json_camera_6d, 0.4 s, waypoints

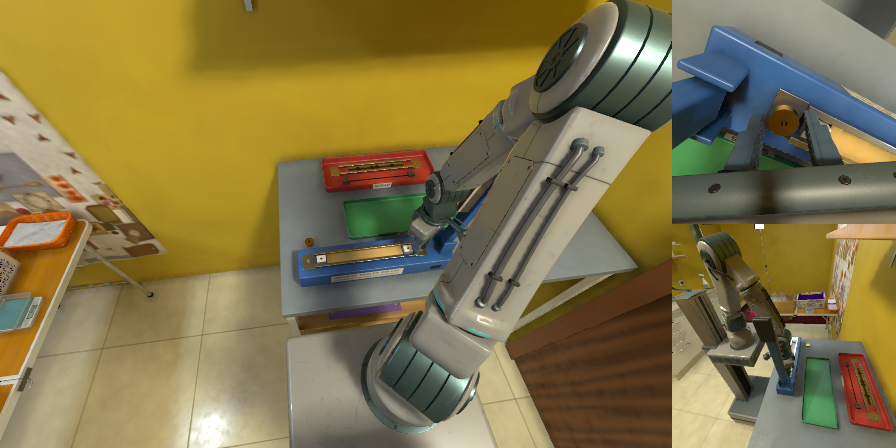R 233 53 787, 0 59 81, -76 52 -38, 36. Base. Head -8 54. Camera 760, 0 -59 -81
{"arm": {"position": [0.233, 0.053, 0.787], "rotation": [0.644, 0.617, -0.451, -0.765, 0.521, -0.379], "gripper": 0.036}, "base": [0.000, 0.000, 0.000], "head": [-0.141, 0.943]}

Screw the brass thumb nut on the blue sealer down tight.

{"arm": {"position": [0.233, 0.052, 0.787], "rotation": [0.895, 0.360, -0.264, -0.446, 0.724, -0.526], "gripper": 0.011}, "base": [0.000, 0.000, 0.000], "head": [-0.138, 0.938]}
